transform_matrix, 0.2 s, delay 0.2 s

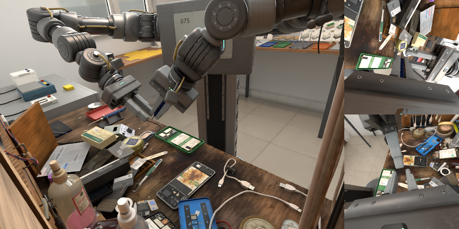R 479 -74 165, 7 76 -65, 100 -8 1, 24. L 482 -39 174, -6 -64 -76, -7 -76 65, 8. Base. Camera 912 215 425, -80 -39 -47, -38 92 -11
right matrix: 0.050 0.996 0.069 0.479 0.644 -0.084 0.761 -0.074 0.764 0.006 -0.646 0.165; gripper: 0.024
left matrix: 0.996 -0.066 -0.056 0.482 -0.086 -0.761 -0.643 -0.039 0.000 0.646 -0.764 0.174; gripper: 0.008
base: 0.000 0.000 0.000

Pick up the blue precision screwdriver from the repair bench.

right matrix: 0.050 0.996 0.068 0.476 0.644 -0.084 0.761 -0.098 0.764 0.005 -0.645 0.176
left matrix: 0.996 -0.066 -0.056 0.482 -0.086 -0.761 -0.643 -0.039 0.000 0.645 -0.764 0.174; gripper: 0.000
